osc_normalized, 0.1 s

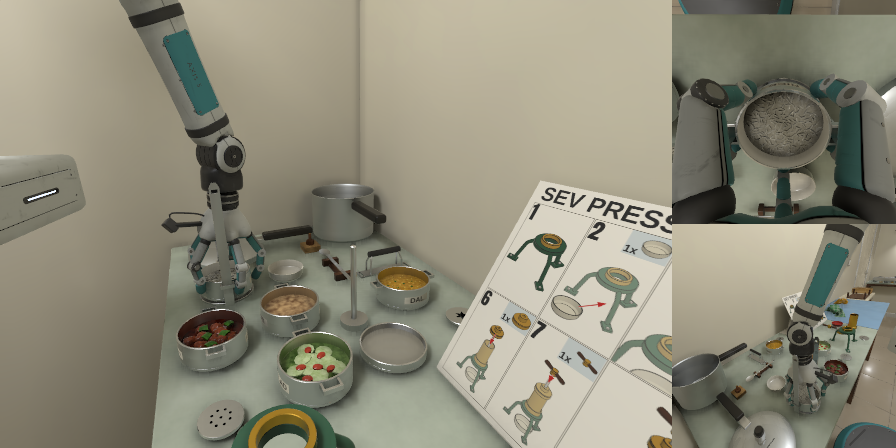R 297 376 36, -8 -3 -100, 56 82 -7, 103, tips 0 -61 147, 57 -19 147, 34 47 147, -35 47 147, -57 -19 147. Base. Camera 505 -295 373, 3 94 -33, 100 -4 -2

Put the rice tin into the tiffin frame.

[-0.004, 0.000, 0.028, 0.000, 0.000, 0.000, -0.53, 0.000, -0.023, 0.000, 0.023, -0.008, 0.000, 0.009, 0.015, 0.001, -0.010, 0.015, 0.001, -0.016, -0.001, 0.000, 0.000, 0.000, 0.000]
